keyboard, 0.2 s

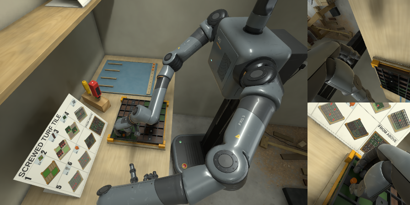R -174 797 427, -4 100 0, -99 -4 12, 25, tips 17 26 123, 25 67 124, 6 67 125, -13 40 66. L -48 689 191, -2 24 97, -77 -63 14, 94, tips 17 8 123, 29 -101 125, 6 -103 125, -13 -40 67. Base. Camera 1726, 0 77 63, 100 0 0

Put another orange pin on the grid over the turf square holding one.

R> d7 r14 w25
